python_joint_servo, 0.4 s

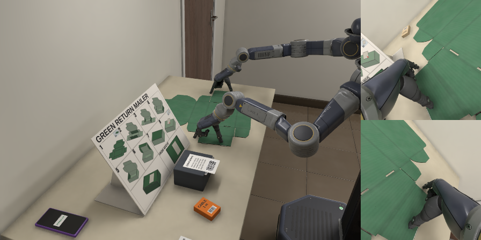R joints 33 74 -85 51 73 -50 3, 684 -232 13, -5 -2 -100, 96 27 -6, 73, tips 15 -12 123, 15 107 123, 6 43 75, -10 40 66, -21 39 60. L joints 43 63 -77 74 44 -63 29, 623 243 12, -5 0 -100, -100 1 5, 72, tips 15 12 123, 15 -107 123, 6 -43 75, -10 -40 67, -21 -39 60. Torso joints 568. Base. Camera 337 1264 742, 32 -79 -51, -93 -36 -2
right.servo_j([0.576, 1.294, -1.488, 0.888, 1.270, -0.871, 0.055])
right.gripper.move(0.073)
right.move_thumb(0.015, -0.012, 0.123)
right.move_index(0.015, 0.107, 0.123)
right.move_middle(0.006, 0.043, 0.075)
right.move_ring(-0.010, 0.040, 0.066)
right.move_little(-0.021, 0.039, 0.060)
left.servo_j([0.757, 1.092, -1.341, 1.286, 0.773, -1.104, 0.503])
left.gripper.move(0.072)
left.move_thumb(0.015, 0.012, 0.123)
left.move_index(0.015, -0.107, 0.123)
left.move_middle(0.006, -0.043, 0.075)
left.move_ring(-0.010, -0.040, 0.067)
left.move_little(-0.021, -0.039, 0.060)
torso.move(0.568)
base.move(0.000, 0.000, 0.000)

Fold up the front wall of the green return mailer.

right.servo_j([0.748, 1.281, -1.564, 1.187, 1.147, -0.908, 0.276])
right.gripper.move(0.069)
right.move_index(0.015, 0.104, 0.124)
right.move_middle(0.006, 0.043, 0.074)
right.move_ring(-0.011, 0.040, 0.066)
right.move_little(-0.021, 0.039, 0.059)
left.servo_j([0.889, 1.037, -1.391, 1.484, 0.752, -1.162, 0.496])
left.gripper.move(0.071)
left.move_index(0.015, -0.104, 0.124)
left.move_middle(0.006, -0.043, 0.074)
left.move_ring(-0.010, -0.040, 0.066)
